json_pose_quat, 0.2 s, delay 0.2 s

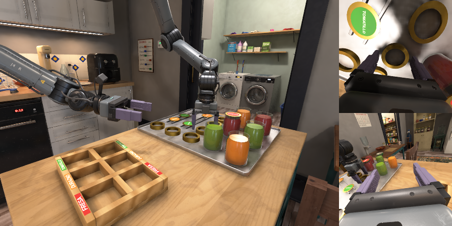R 320 93 171, 66 74 -10, 75 -67 0, 94. L 255 418 29, 0 0 -100, 69 73 0, 86. Base. Camera 809 -109 330, -81 50 -30, 52 86 1
{"right": {"position": [0.320, 0.093, 0.171], "rotation": [0.276, -0.676, -0.302, -0.613], "gripper": 0.094}, "left": {"position": [0.255, 0.418, 0.029], "rotation": [0.000, -0.369, -0.929, 0.002], "gripper": 0.086}, "base": [0.000, 0.000, 0.000]}

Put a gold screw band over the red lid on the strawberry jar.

{"left": {"position": [0.255, 0.418, 0.019], "rotation": [0.000, -0.369, -0.929, 0.001], "gripper": 0.063}}
